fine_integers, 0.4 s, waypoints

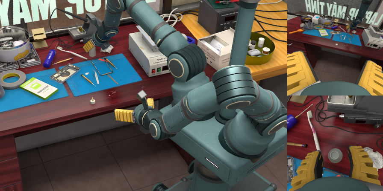R 10 -845 808, 8 -62 -78, -99 -13 0, 50. L 321 -168 1019, -15 -95 -29, -99 16 -2, 87. Camera 1129 789 2053, -53 -59 -62, -76 65 3
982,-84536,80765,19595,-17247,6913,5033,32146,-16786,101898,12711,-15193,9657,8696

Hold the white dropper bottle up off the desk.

1116,-85225,79869,19591,-17212,6943,4898,32134,-16782,101903,12707,-15192,9659,8702
